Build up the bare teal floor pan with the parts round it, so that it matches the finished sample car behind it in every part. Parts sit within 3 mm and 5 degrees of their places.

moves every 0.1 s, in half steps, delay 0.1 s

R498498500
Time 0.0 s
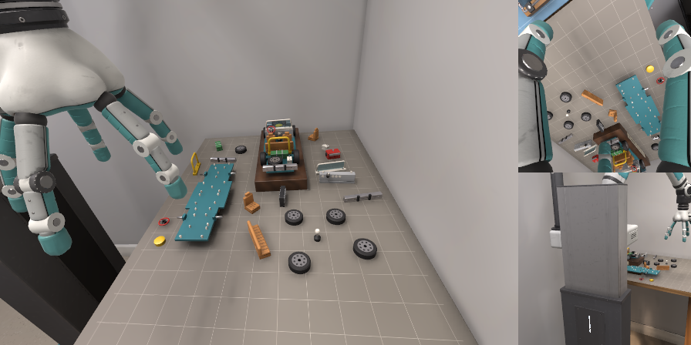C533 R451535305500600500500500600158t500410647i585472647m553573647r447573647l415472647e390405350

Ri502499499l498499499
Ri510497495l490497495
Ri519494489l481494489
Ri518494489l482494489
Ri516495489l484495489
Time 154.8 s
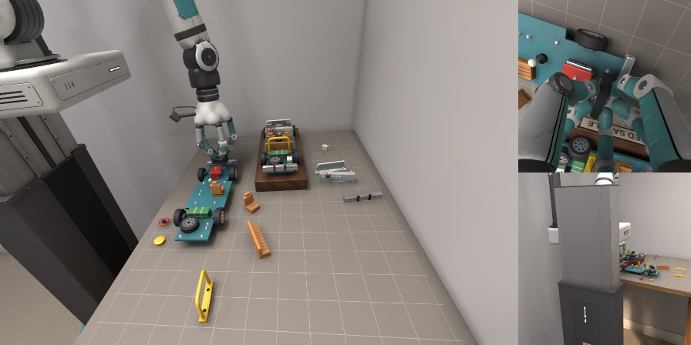C533 R459582405499599487567510574021t500479646i520495646m510513644r490516646l480493646e433422405

hold
hold
hold
R497500497500498500500
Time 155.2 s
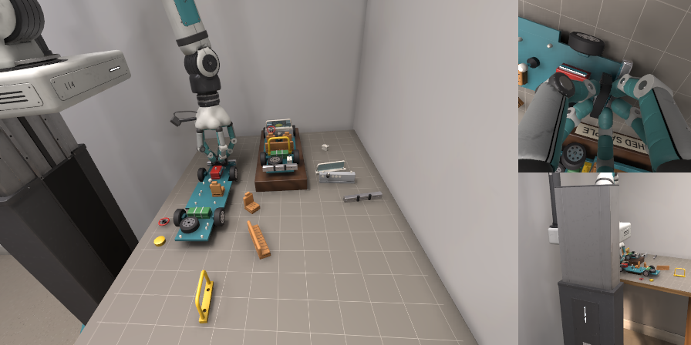C533 R459584405499599488567510574021t500479646i520495646m510513644r490516646l480493646e434424406

R495504495500496500500
R495506495
R497508497
R498506500
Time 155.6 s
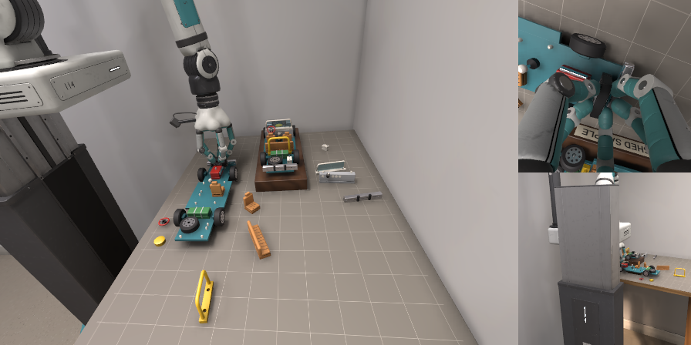C533 R458585405499599488565510575021t500479646i520495646m510513644r490516646l480493646e435424406

R498504500
R499502498
hold
hold
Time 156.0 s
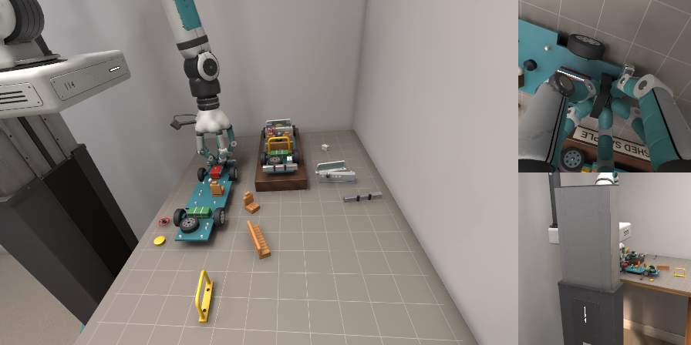C533 R458587405499599488565510575021t500479646i520495646m510513644r490516646l480493646e436425406

hold
Rt500502499i498498499r499498500l502502499
Rt500501500i499500500r500499500l501500500
Rt500499500i501500500m500501500r500501500l499500500
Rt500499500i501499500m501501500r499501500l499500500
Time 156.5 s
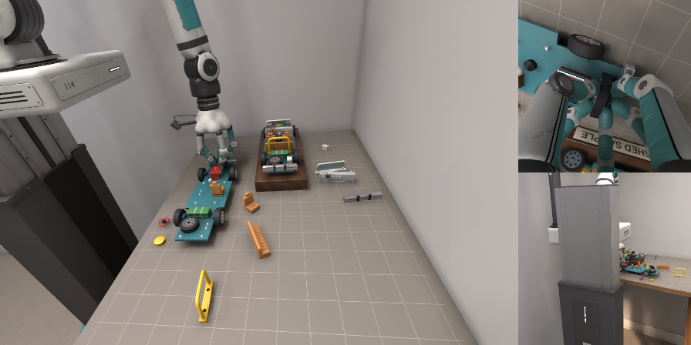C533 R458587405499599488565510575021t500479646i520495646m510513644r490516646l480493646e436425406

Rt500499500i501499500m501502500r498501500l498500500
Rt500498500i502498500m502502500r498501500
Rt500494500i506497500m503505501r495505500l495499500
Rt500492499i507496500m505507501r494506500l494499500
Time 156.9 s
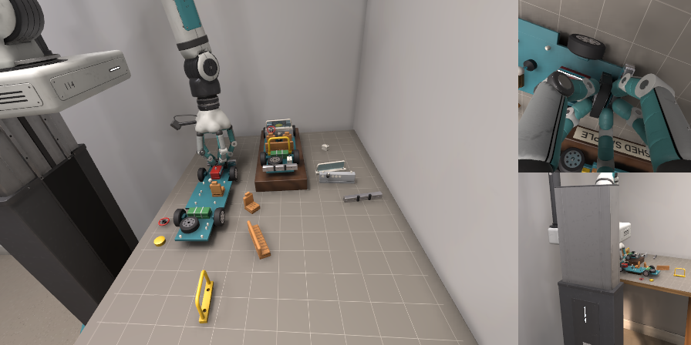C533 R458587405499599488565510575024t500477647i522495646m510515644r490517646l478492646e436425406

Rt500495500i505497501m505507502r495505501
hold
R498496500r498501501
R498494500m501502501l499500501
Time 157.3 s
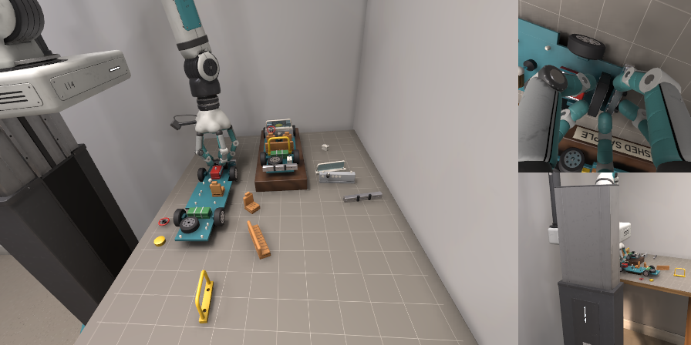C533 R458587405499599488565510575040t500471646i528492647m515522646r484523646l473491646e436425406

R498494500m501501501r499501500
R496492499
R499484498
R499472498499498498500
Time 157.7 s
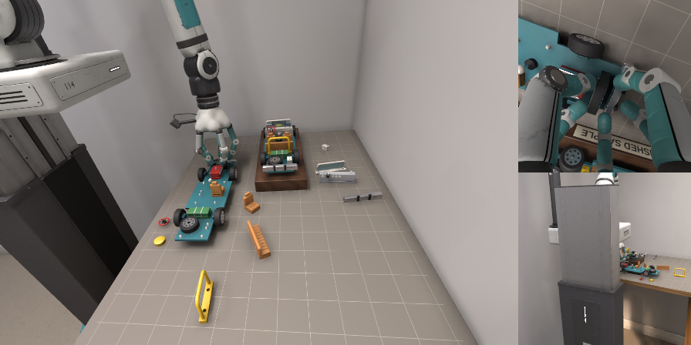C533 R458585405499599488565510575042t500471647i528491647m517523647r483523647l472491647e435424406

R511460498
R530452497497500497500
R560450492495500497500
R587454488496500499500
